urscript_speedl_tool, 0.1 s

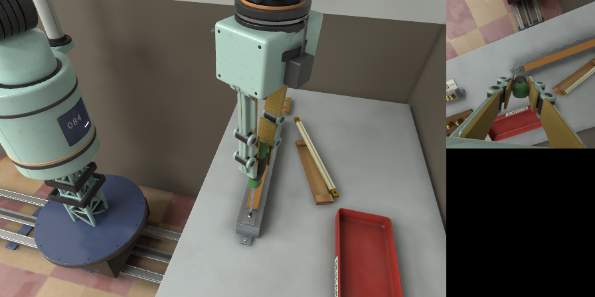R 57 379 383, 0 100 0, 69 0 72, 32. Camera 600, 0 68 73, 100 1 0

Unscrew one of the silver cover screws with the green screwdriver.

speedl(in_tool([0.003, 0.002, 0.001, 0.04, 0.04, 1.55]), a=5)
rq_move(255)
